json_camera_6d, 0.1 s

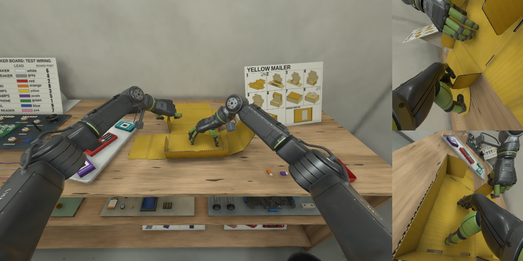R 35 54 664, -2 76 64, -99 -11 11, 94, tips 14 -9 124, 21 99 126, 4 100 124, -13 100 122, -28 99 105. L -131 -58 745, -3 28 96, -100 4 -4, 29, tips 16 -16 107, 16 -78 107, 6 -44 74, -10 -40 66, -21 -39 60. Base. Head 0 39. Camera 474, 0 -78 -63
{"right": {"position": [0.035, 0.054, 0.664], "rotation": [-0.155, 0.635, -0.757, -0.988, -0.112, 0.108], "gripper": 0.094, "thumb": [0.014, -0.009, 0.124], "index": [0.021, 0.099, 0.126], "middle": [0.004, 0.100, 0.124], "ring": [-0.013, 0.100, 0.122], "little": [-0.028, 0.099, 0.105]}, "left": {"position": [-0.131, -0.058, 0.745], "rotation": [0.049, 0.959, -0.277, -0.998, 0.040, -0.040], "gripper": 0.029, "thumb": [0.016, -0.016, 0.107], "index": [0.016, -0.078, 0.107], "middle": [0.006, -0.044, 0.074], "ring": [-0.010, -0.040, 0.066], "little": [-0.021, -0.039, 0.060]}, "base": [0.000, 0.000, 0.000], "head": [0.002, 0.679]}

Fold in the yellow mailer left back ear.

{"right": {"position": [0.038, 0.073, 0.676], "rotation": [-0.151, 0.624, -0.767, -0.988, -0.091, 0.121], "gripper": 0.090, "thumb": [0.015, -0.006, 0.125], "index": [0.021, 0.099, 0.125], "middle": [0.004, 0.100, 0.125], "ring": [-0.013, 0.100, 0.122], "little": [-0.028, 0.100, 0.105]}, "left": {"position": [-0.131, -0.058, 0.746], "rotation": [0.049, 0.959, -0.279, -0.998, 0.040, -0.041], "gripper": 0.022, "thumb": [0.016, -0.022, 0.106], "index": [0.016, -0.073, 0.107], "middle": [0.006, -0.044, 0.074], "ring": [-0.010, -0.040, 0.067], "little": [-0.021, -0.039, 0.060]}, "base": [0.000, 0.000, 0.000], "head": [0.004, 0.682]}
